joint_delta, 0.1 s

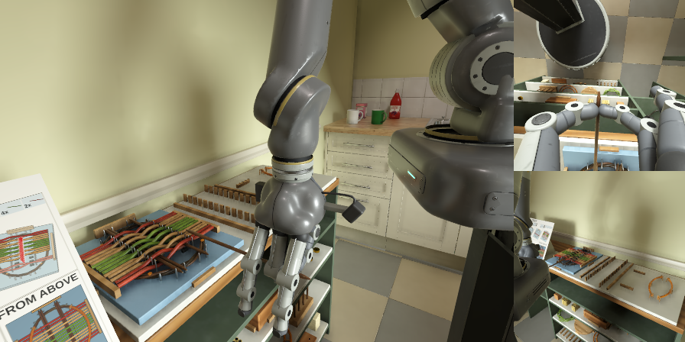R joints 6 28 34 144 -57 25 1, 338 130 84, -1 -4 -100, 40 92 -4, 0, tips 0 -14 158, 30 95 176, 0 9 161, -30 95 176. Torso joints 839. Base. Camera 309 518 390, 20 -93 -31, -98 -20 -4

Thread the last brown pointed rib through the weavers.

R449521476493479493550500t500509495i500500500m500487492r500500500 B500500500
